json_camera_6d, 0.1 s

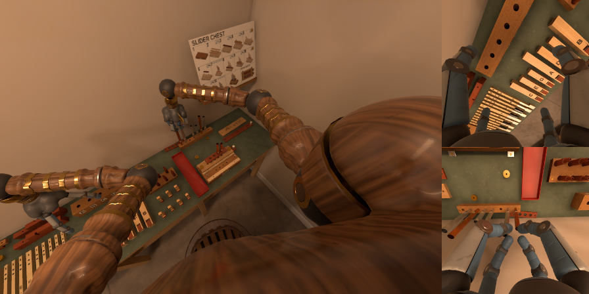R -271 -129 921, -10 50 86, -99 -17 -2, 22, tips 0 -22 178, 20 0 178, 0 20 178, -20 0 178. L -703 281 695, 0 56 83, 91 -35 24, 195, tips 0 110 179, 110 0 179, 0 -110 179, -110 0 179. Base. Head -25 56. Camera 1716, 0 -55 -83
{"right": {"position": [-0.271, -0.129, 0.921], "rotation": [-0.134, 0.850, -0.509, -0.985, -0.168, -0.022], "gripper": 0.022, "thumb": [0.000, -0.022, 0.178], "index": [0.020, 0.000, 0.178], "middle": [0.000, 0.020, 0.178], "ring": [-0.020, 0.000, 0.178]}, "left": {"position": [-0.703, 0.281, 0.695], "rotation": [-0.424, -0.754, 0.502, 0.906, -0.351, 0.237], "gripper": 0.195, "thumb": [0.000, 0.110, 0.179], "index": [0.110, 0.000, 0.179], "middle": [0.000, -0.110, 0.179], "ring": [-0.110, 0.000, 0.179]}, "base": [0.000, 0.000, 0.000], "head": [-0.438, 0.980]}

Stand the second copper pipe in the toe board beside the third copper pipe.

{"right": {"position": [-0.291, -0.122, 0.949], "rotation": [-0.131, 0.859, -0.495, -0.989, -0.144, 0.012], "gripper": 0.026, "thumb": [0.000, -0.023, 0.179], "index": [0.023, 0.000, 0.179], "middle": [0.000, 0.023, 0.179], "ring": [-0.023, 0.000, 0.179]}, "left": {"position": [-0.703, 0.281, 0.695], "rotation": [-0.424, -0.754, 0.502, 0.906, -0.352, 0.237], "gripper": 0.195, "thumb": [0.000, 0.110, 0.179], "index": [0.110, 0.000, 0.179], "middle": [0.000, -0.110, 0.179], "ring": [-0.110, 0.000, 0.179]}, "base": [0.000, 0.000, 0.000], "head": [-0.435, 0.980]}
